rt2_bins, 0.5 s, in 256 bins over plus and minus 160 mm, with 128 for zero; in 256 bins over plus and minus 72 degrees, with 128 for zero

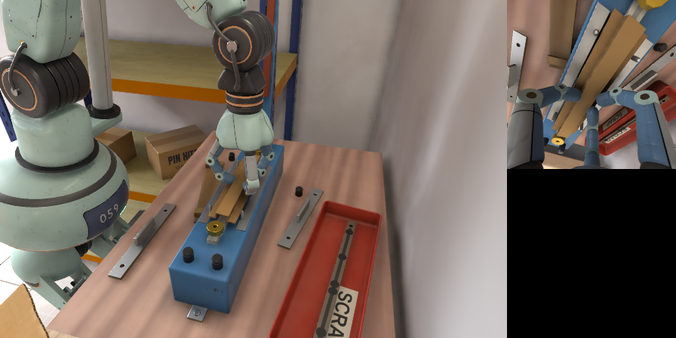R 389 -18 92, 0 -3 -100, 100 5 0, 22, tips 0 -25 133, 13 9 130, -13 10 130. Base. Camera 570 -490 453, -28 79 -54, 94 33 1

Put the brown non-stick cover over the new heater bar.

0 127 128 122 128 128 128 243 128 128 128 128 128 128 128 128 128 128 128 128
